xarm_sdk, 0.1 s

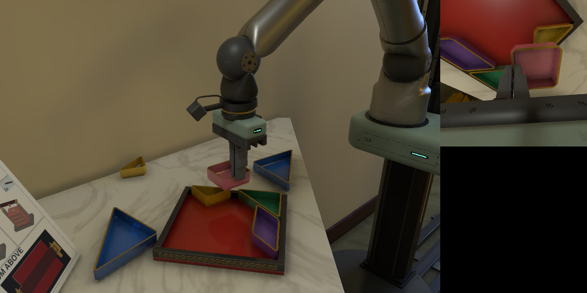R 614 -46 95, -1 1 -100, -13 -99 -1, 2. Camera 1093 437 449, -61 -68 -40, -74 67 -1
arm.set_servo_cartesian([613.8, -46.2, 94.8, -179.7, 0.6, -7.7])
arm.set_gripper_position(16)

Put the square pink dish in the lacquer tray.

arm.set_servo_cartesian([629.9, -23.0, 83.8, -179.7, 0.5, -7.4])
arm.set_gripper_position(0)
